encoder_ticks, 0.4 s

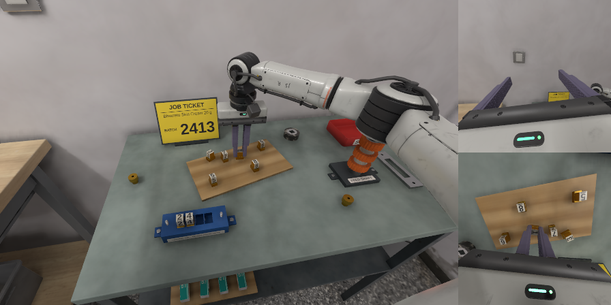R joints 86 30 -84 65 -95 92 -131, 586 -223 36, 0 0 -100, 24 97 0, 17. L joints 58 72 -6 133 68 -65 -129, 480 262 462, 94 -32 -7, -30 -93 22, 128. Torso joints 337. Base. Head -20 41. Camera 149 -29 454, 70 -26 -66, -34 -94 0
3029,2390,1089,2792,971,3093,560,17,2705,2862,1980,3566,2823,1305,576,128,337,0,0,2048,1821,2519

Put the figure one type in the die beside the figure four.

3044,2400,1096,2812,977,3106,576,0,2705,2863,1980,3566,2824,1305,576,128,337,0,0,2048,1822,2519
